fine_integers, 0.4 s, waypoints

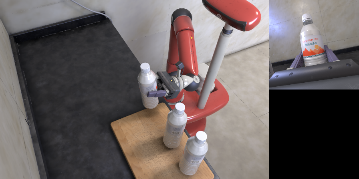R 406 277 954, 94 0 34, 0 -100 0, 64. Camera 687 780 1635, -27 -58 -77, -90 43 0
40557,27744,95406,18085,-72,25683,6361

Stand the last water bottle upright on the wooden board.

38624,33621,92932,16178,2,26925,4975
